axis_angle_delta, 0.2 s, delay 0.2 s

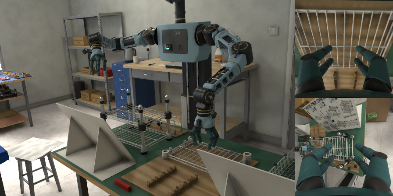R 506 -257 376, 34 46 -82, -1 -87 -50, 53, tips 19 -35 131, 19 35 131, -19 35 131, -19 -35 131. L 461 432 91, 0 0 -100, 1 100 0, 55, tips 18 36 131, 19 -35 131, -19 -35 131, -19 35 131. Base. Camera 1423 1076 627, -67 -69 -26, -70 71 -7

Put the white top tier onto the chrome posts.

right position: 0.0 0.0 0.0; rotation: 0.90 -0.42 -0.11 0.1; thumb: 0.0 0.0 0.0; index: 0.0 0.0 0.0; ring: 0.0 0.0 0.0
left position: 0.0 -0.2 -0.6; gripper: 5.4; thumb: 0.0 0.0 0.0; index: 0.0 0.0 0.0; middle: 0.0 0.0 0.0; ring: 0.0 0.0 0.0
base: 0.0 0.0 0.0
